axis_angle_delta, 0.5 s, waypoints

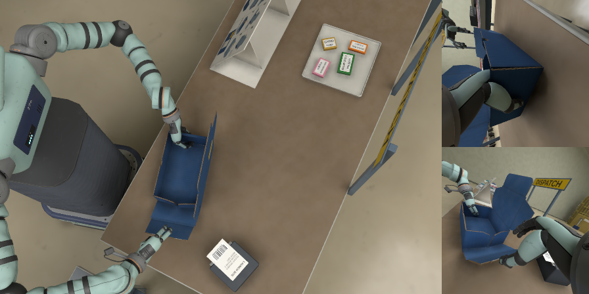R 517 -242 921, -3 52 -85, 72 60 34, 55, tips 13 8 105, 18 74 105, 4 76 105. L 531 115 807, 57 9 -82, -7 100 5, 5, tips 10 -31 103, 17 -48 104, 3 -49 104. Base. Camera 838 -368 2422, -11 28 -95, 98 19 -6

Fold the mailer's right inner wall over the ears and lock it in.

right position: -0.4 -3.2 -6.2; rotation: 0.83 0.24 -0.50 12.7; gripper: 6.0; thumb: 0.0 -0.5 -0.1; index: 0.0 0.2 -0.1; middle: 0.0 0.0 0.0
left position: 0.0 0.0 -0.6; rotation: 0.24 0.04 -0.97 0.3; gripper: 0.0; thumb: 0.5 -1.7 -0.6; index: 0.0 0.8 -0.3; middle: 0.0 0.3 -0.1
base: 0.0 0.0 0.0
